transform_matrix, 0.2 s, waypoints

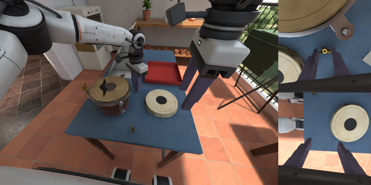R 361 -103 191, 0 0 -100, 100 -8 0, 70. L 552 84 29, 0 0 -100, 73 69 0, 33. Base. Head 8 46. Camera 150 11 406, 69 10 -72, 14 -99 0
right matrix: 0.082 0.997 0.000 0.361 0.997 -0.082 0.002 -0.103 0.002 0.000 -1.000 0.191; gripper: 0.070
left matrix: -0.688 0.726 -0.001 0.552 0.726 0.688 0.004 0.084 0.004 0.002 -1.000 0.029; gripper: 0.033
base: 0.000 0.000 0.000
head: 0.140 0.803

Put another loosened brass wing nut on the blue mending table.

right matrix: 0.082 0.997 0.000 0.361 0.997 -0.082 -0.001 -0.103 -0.001 0.000 -1.000 0.191
left matrix: -0.688 0.726 -0.001 0.552 0.726 0.688 0.004 0.084 0.004 0.002 -1.000 0.028; gripper: 0.045
